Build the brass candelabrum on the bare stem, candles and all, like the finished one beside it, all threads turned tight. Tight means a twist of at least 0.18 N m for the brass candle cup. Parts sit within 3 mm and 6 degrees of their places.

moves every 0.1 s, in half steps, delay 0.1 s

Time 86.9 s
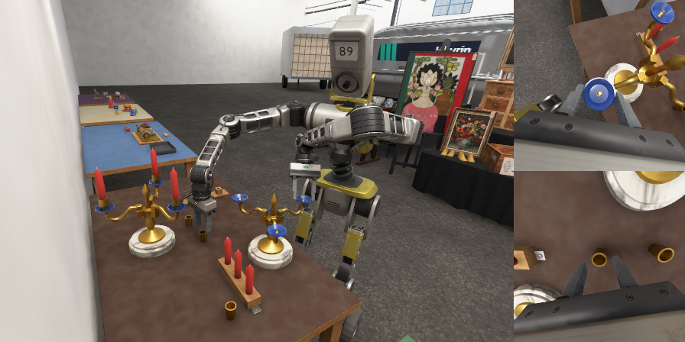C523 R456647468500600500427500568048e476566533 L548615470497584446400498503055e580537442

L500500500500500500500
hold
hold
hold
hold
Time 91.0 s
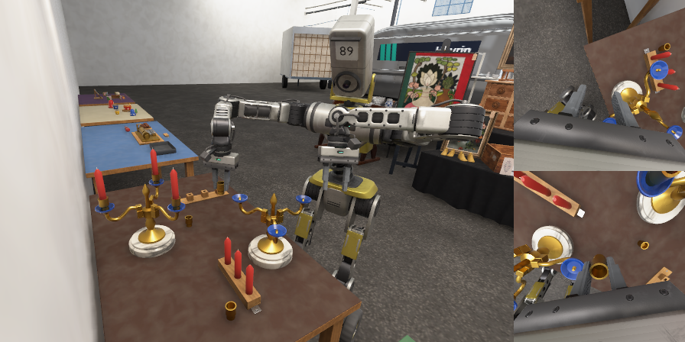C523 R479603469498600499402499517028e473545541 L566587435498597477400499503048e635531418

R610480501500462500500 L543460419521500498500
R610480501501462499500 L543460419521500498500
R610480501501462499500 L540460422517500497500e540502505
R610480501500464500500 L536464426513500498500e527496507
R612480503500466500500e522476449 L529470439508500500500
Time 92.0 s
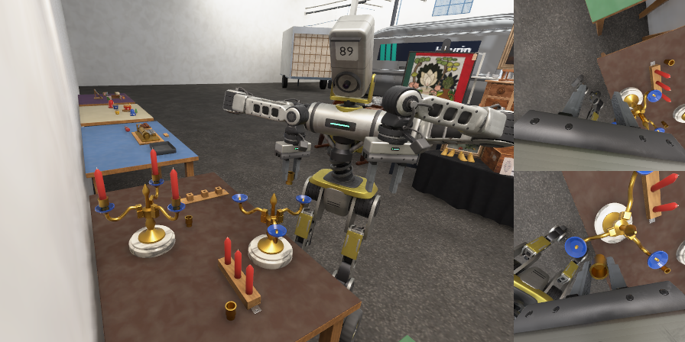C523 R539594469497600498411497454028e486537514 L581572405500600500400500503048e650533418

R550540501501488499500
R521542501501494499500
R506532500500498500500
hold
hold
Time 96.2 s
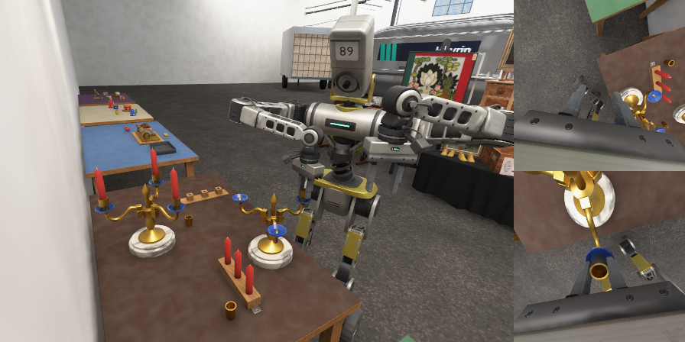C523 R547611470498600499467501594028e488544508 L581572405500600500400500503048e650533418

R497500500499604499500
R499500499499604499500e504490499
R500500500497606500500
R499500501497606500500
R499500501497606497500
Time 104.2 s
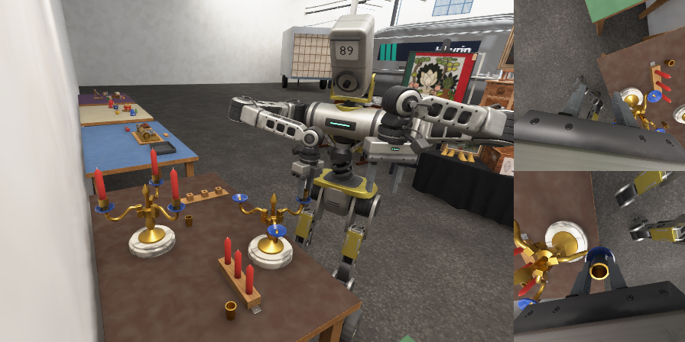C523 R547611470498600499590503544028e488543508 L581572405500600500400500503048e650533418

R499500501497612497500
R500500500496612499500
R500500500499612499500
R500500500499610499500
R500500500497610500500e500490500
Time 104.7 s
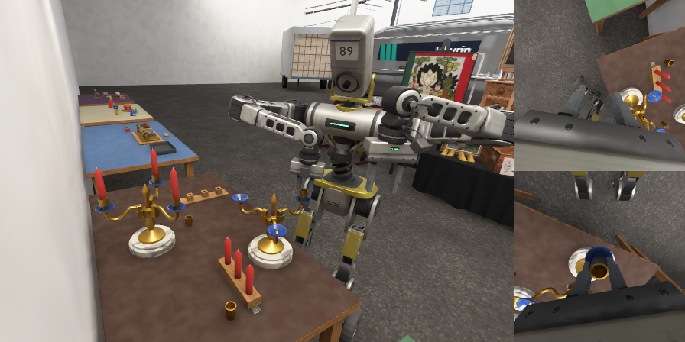C523 R547611470498600499584501446028e488542508 L581572405500600500400500503048e650533418

R500500500497612500500
R500500500497612497500
R500500500497612497500
R500500500499610499500e504490499
R500500500499586499500
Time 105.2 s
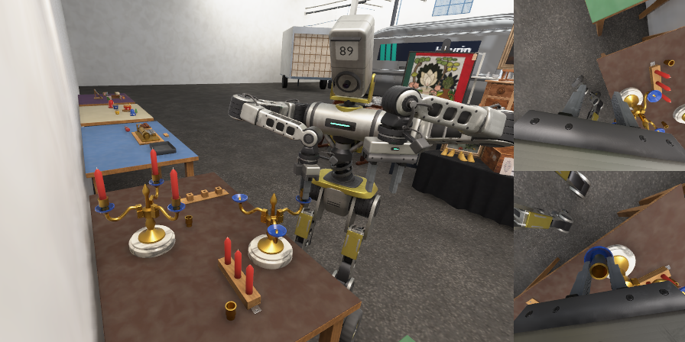C523 R547611470498600498496498400028e489540508 L581572405500600500400500503048e650533418

R500500500500544500500
R500500500500512500500
hold
hold
R500500500500500500515
hold
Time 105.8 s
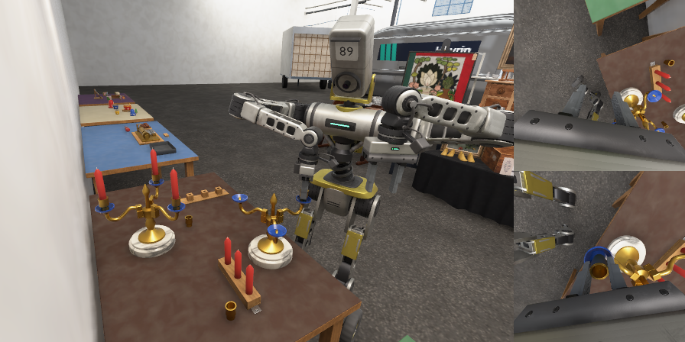C523 R547611470498600499477498403028e489540508 L581572405500600500400500503048e650533418

hold
hold
R500500500500474500500
R500500500501430501500
R500500500503400503500
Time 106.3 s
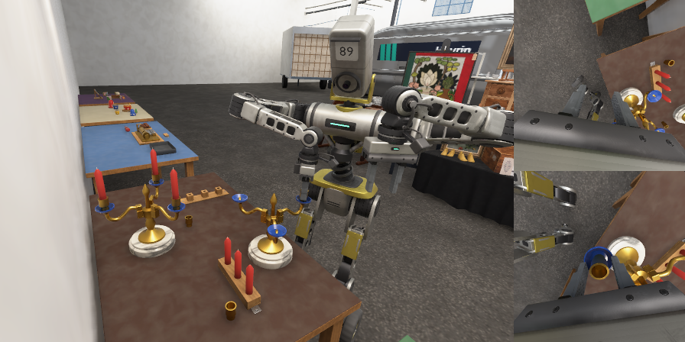C523 R547611470498600498484498401043e489540508 L581572405500600500400500503048e650533418

R500500500503390503500
R500500500503390500500
R500500500503390500500e499500501
R500500500503388503500
R500500500503388503500
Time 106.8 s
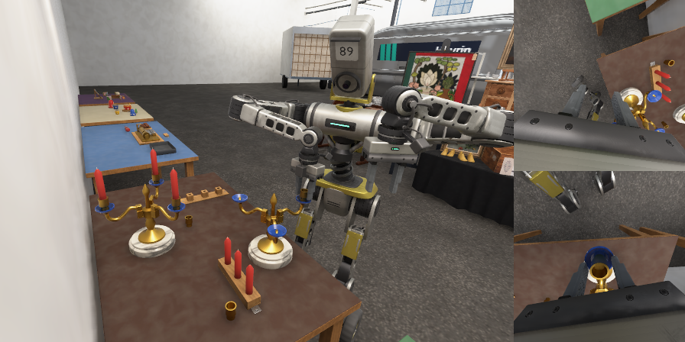C523 R547611470498600499580501440043e489541508 L581572405500600500400500503048e650533418

R500502500501390501500
R500500500501390501500
R500500500503388503500
R500500500503388503500
R500500500504388501500e500498500
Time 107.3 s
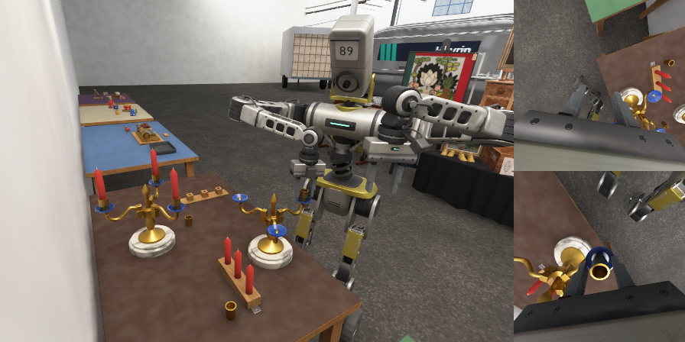C523 R547611470497600498592503538043e488543508 L581572405500600500400500503048e650533418

R500500500504390501500
R500500500501390501500
R500500500501388501500
R500500500503388503500
R500500500504390501500
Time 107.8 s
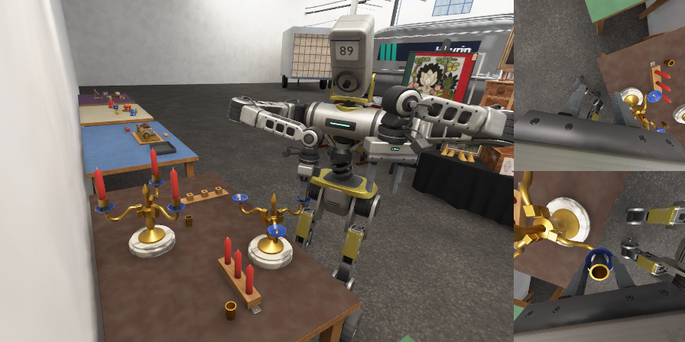C523 R547611470498600498524503597043e488544508 L581572405500600500400500503048e650533418

R500500500504390501500
R500500500503388503500e500498500
R500500500501388501500
R500500500504388501500
R500500500503390503500
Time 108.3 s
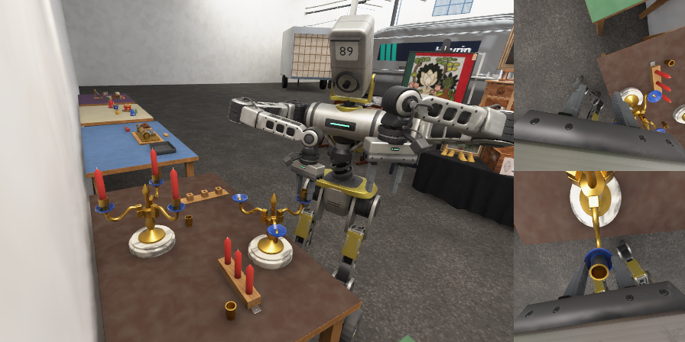C523 R547611470498600498429500570043e488545508 L581572405500600500400500503048e650533418

R500500500503390503500
R500500500503388503500e500496500
R500500500504388501500
R501500501504390501500
R500500500503390500500
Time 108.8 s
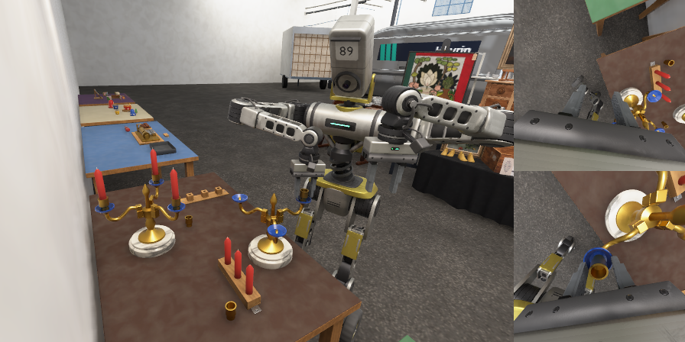C523 R547611470497600499406497465043e488545508 L581572405500600500400500503048e650533418

R500500500501414501500
R500500500501456501500
hold
hold
R500500500500502500479
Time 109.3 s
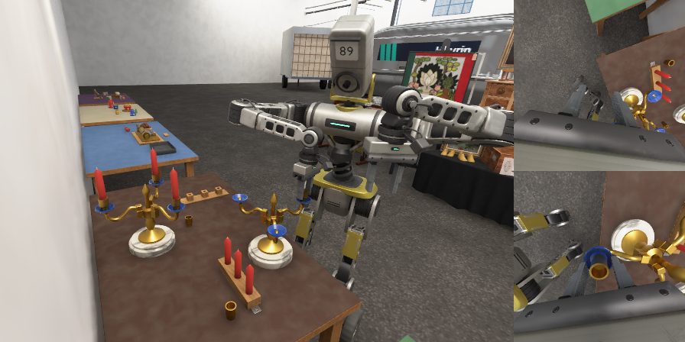C523 R547611470497600499435497424043e488546508 L581572405500600500400500503048e650533418

hold
hold
hold
R500500500497524500492
R500500500497568500500e499492501
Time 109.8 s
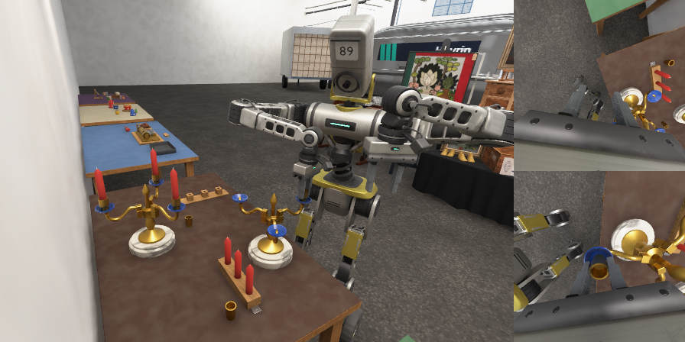C523 R547611470497600499429497429029e488546508 L581572405500600500400500503048e650533418

R499500499496600499500
R499500499496610499500
R499500499496612499500
R499500499497612500500
R499500499497610500500e501492499
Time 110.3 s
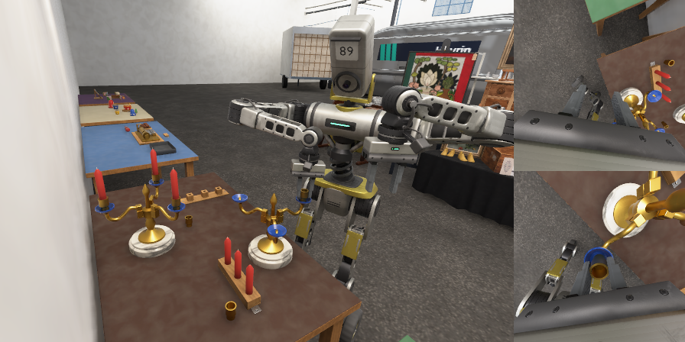C523 R547611470498600499402498520028e488546508 L581572405500600500400500503048e650533418

R499500499496610499500
R499500499496612499500
R499500499499612499500
R499500499499612499500e500496500
R497502500497612500500
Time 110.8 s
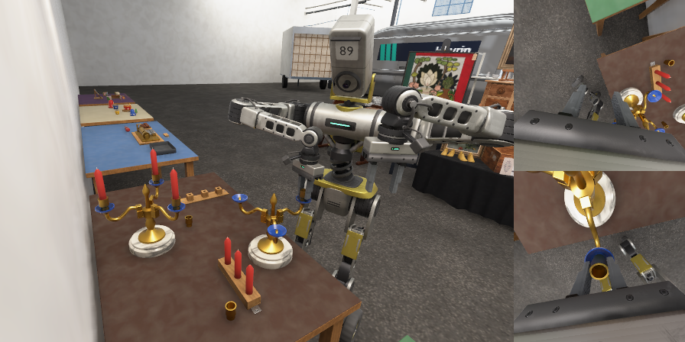C523 R547611470498600499467500594028e488545508 L581572405500600500400500503048e650533418

R497502500496612499500
R497502500497610497500e501494501
R497500500499610499500
R499502499499612499500
R500502500497612497500
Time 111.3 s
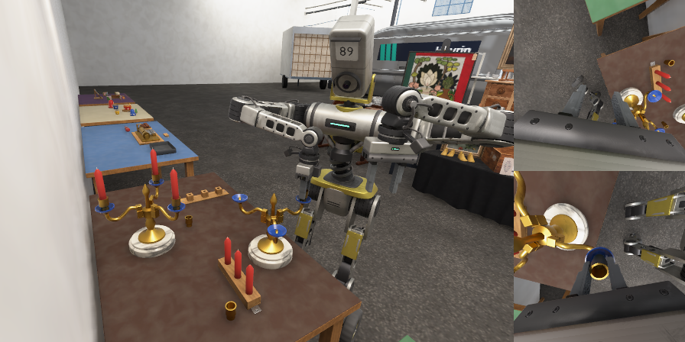C523 R547611470497600498564503577028e488543508 L581572405500600500400500503048e650533418

R500502500497612497500
R499502501497612497500
R500502500499612499500e501492499
R500500500499610499500
R500500500497610497500
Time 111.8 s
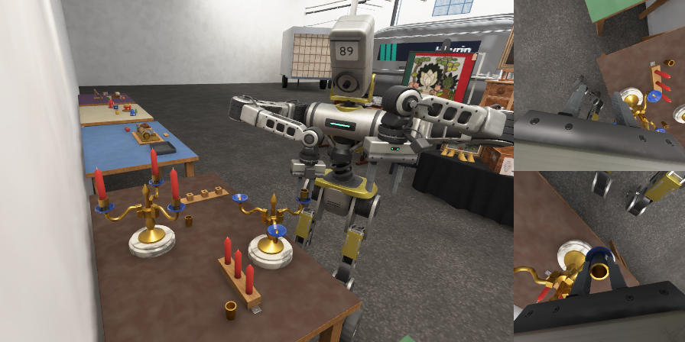C523 R547612470497600498599503484028e489542508 L581572405500600500400500503048e650533418

R500500500497612497500
R500500500497612497500
R500500500497612497500e503490500
R500500500497612497500
R500500500497610497500
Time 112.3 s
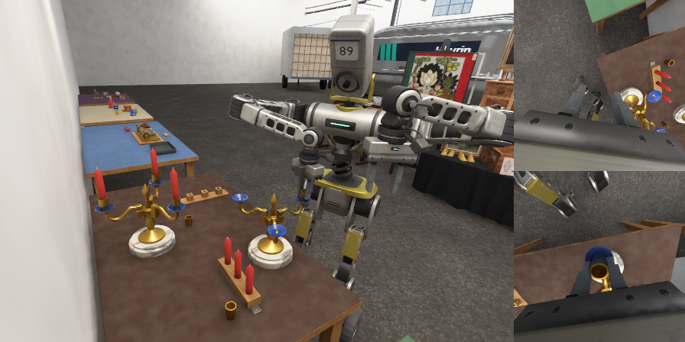C523 R547612470497600498536499407028e489541508 L581572405500600500400500503048e650533418

R500500500497610497500
R500500500499586499500
R500500500499544499500
hold
hold
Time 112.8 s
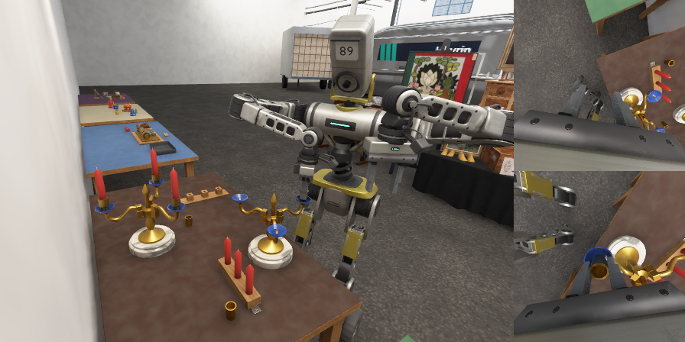C523 R547612470498600498477498403028e489541508 L581572405500600500400500503048e650533418

R500500500500500500515
hold
hold
hold
R500500500500492500500
R500500500501456501500
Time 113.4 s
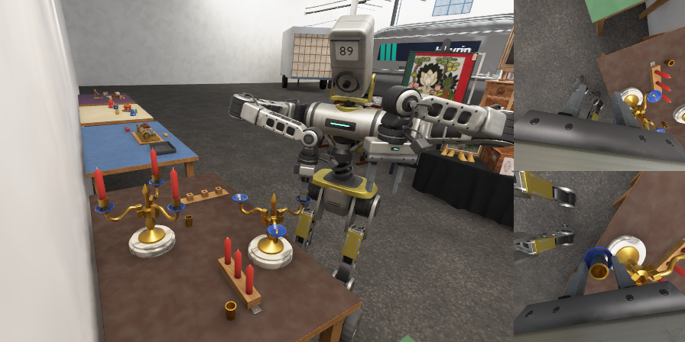C523 R547612470498600498478498403043e489541508 L581572405500600500400500503048e650533418

R500500500501418501500
R500502500501400501500
R500500500503396503500
R500500500503394503500e501498499
R501500499501394501500
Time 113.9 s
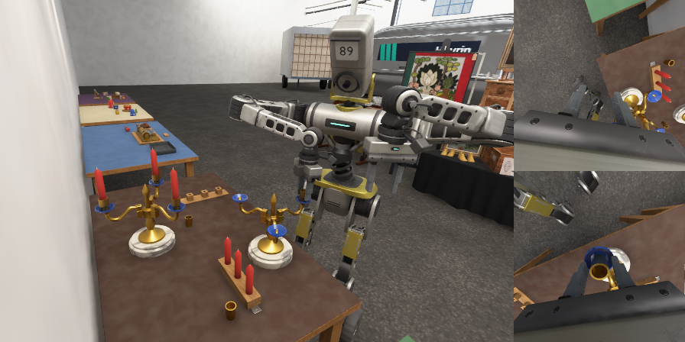C523 R547612470497600499554500416043e489542508 L581572405500600500400500503048e650533418

R500500500501396501500
R500500500503396503500
R500500500503394503500
R500500500504394501500
R500500500504396501500e500498500
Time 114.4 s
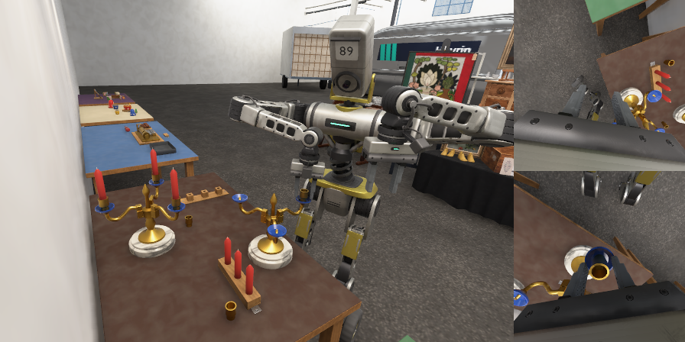C523 R547612470497600498599503488043e488543508 L581572405500600500400500503048e650533418

R500500500503396500500
R500500500501396501500
R500500500501396501500
R500500500503394503500
R500500500503394503500
